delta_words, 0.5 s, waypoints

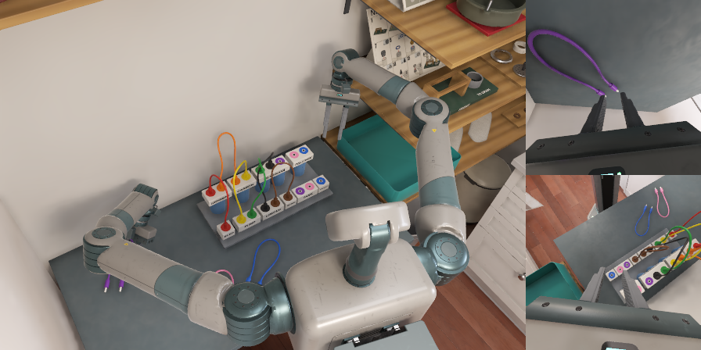R 281 1246 1176, -7 92 -38, -98 0 18, 40. L -408 1494 784, -29 75 -59, 90 0 -44, 34. Base. Camera 1559, 3 78 62, 100 -3 0

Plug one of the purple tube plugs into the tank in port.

R right 0 L left 13 down 49 near 25 ccw 1 B500500500
